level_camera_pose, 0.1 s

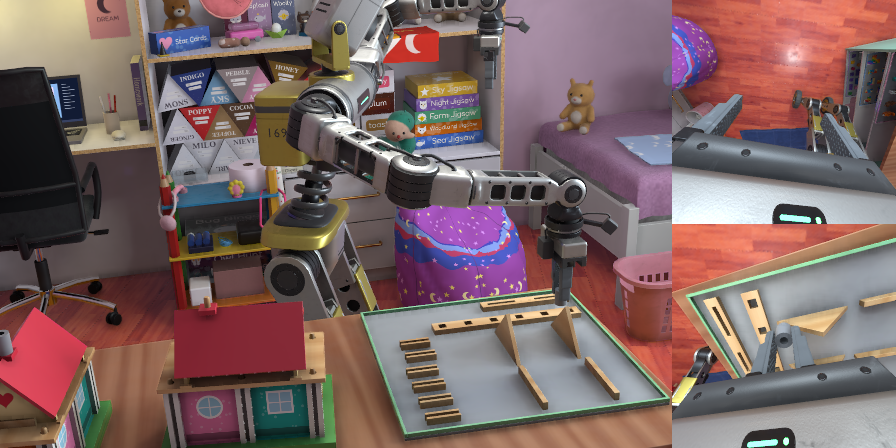R 392 721 1423, 0 100 -1, 14 -1 -99, 22. L 383 457 2157, 0 100 0, -24 0 -97, 110. Base. Camera 1608, -2 36 93, 100 6 0
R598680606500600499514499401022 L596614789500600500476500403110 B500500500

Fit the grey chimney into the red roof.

R587675601500600500513500401000
